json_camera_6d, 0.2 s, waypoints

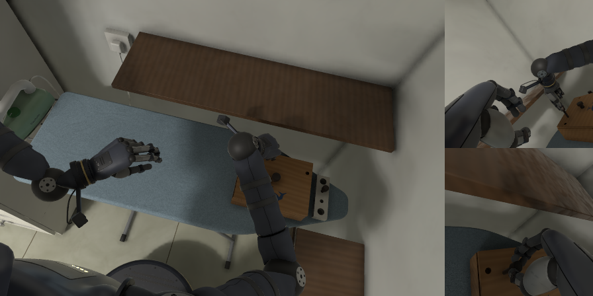R 111 23 931, -6 46 88, 79 -51 33, 10, tips 17 37 122, 23 62 124, 6 63 124, -10 41 57, -22 41 52. L -176 35 744, 62 3 79, -64 60 48, 24, tips 15 -27 124, 23 -67 125, 7 -66 125, -10 -40 66, -21 -39 60. Base. Camera 1833, 7 -47 -88
{"right": {"position": [0.111, 0.023, 0.931], "rotation": [-0.603, -0.724, 0.335, 0.795, -0.512, 0.326], "gripper": 0.010, "thumb": [0.017, 0.037, 0.122], "index": [0.023, 0.062, 0.124], "middle": [0.006, 0.063, 0.124], "ring": [-0.010, 0.041, 0.057], "little": [-0.022, 0.041, 0.052]}, "left": {"position": [-0.176, 0.035, 0.744], "rotation": [0.458, 0.797, -0.394, -0.640, 0.603, 0.476], "gripper": 0.024, "thumb": [0.015, -0.027, 0.124], "index": [0.023, -0.067, 0.125], "middle": [0.007, -0.066, 0.125], "ring": [-0.010, -0.040, 0.066], "little": [-0.021, -0.039, 0.060]}, "base": [0.000, 0.000, 0.000]}

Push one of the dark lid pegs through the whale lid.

{"right": {"position": [0.112, 0.024, 0.930], "rotation": [-0.603, -0.723, 0.336, 0.795, -0.511, 0.327], "gripper": 0.000, "thumb": [0.017, 0.057, 0.114], "index": [0.022, 0.052, 0.121], "middle": [0.006, 0.050, 0.119], "ring": [-0.011, 0.042, 0.057], "little": [-0.021, 0.042, 0.051]}, "left": {"position": [-0.177, 0.035, 0.745], "rotation": [0.458, 0.797, -0.394, -0.640, 0.603, 0.476], "gripper": 0.024, "thumb": [0.015, -0.027, 0.124], "index": [0.023, -0.067, 0.125], "middle": [0.007, -0.066, 0.125], "ring": [-0.010, -0.041, 0.066], "little": [-0.021, -0.039, 0.060]}, "base": [0.000, 0.000, 0.000]}
